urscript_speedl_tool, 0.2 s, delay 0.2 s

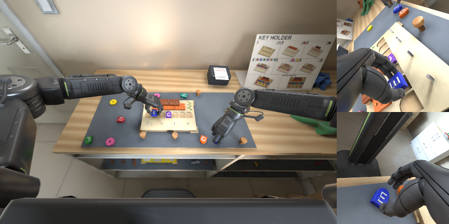R 227 520 237, 0 100 -1, -71 0 -70, 37, tips 12 15 105, 20 64 106, 6 64 105, -8 34 56, -18 32 50. L -70 517 370, -1 100 0, -100 -1 1, 25, tips 13 -20 104, 20 -57 105, 5 -57 105, -8 -35 48, -18 -34 44. Base. Head 0 54. Camera 568, 0 81 59, 100 0 0

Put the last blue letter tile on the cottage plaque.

speedl(in_tool([-0.004, 0.003, 0.022, 0.00, 0.00, -0.06]), a=5) # right
rq_move(95) # right
set_thumb([0.000, 0.000, 0.000]) # right
set_index([0.000, 0.000, 0.000]) # right
set_middle([0.000, 0.000, 0.000]) # right
set_ring([0.000, 0.000, 0.000]) # right
set_little([0.000, 0.000, 0.000]) # right
speedl(in_tool([0.002, -0.003, 0.019, 0.00, 0.00, 0.00]), a=5) # left
rq_move(223) # left
set_thumb([0.000, 0.000, 0.000]) # left
set_index([0.000, 0.000, 0.000]) # left
set_middle([0.000, 0.000, 0.000]) # left
set_ring([0.000, 0.000, 0.000]) # left
set_little([0.000, 0.000, 0.000]) # left
set_base([0.000, 0.000, 0.00])
set_head([0.00, 0.00])
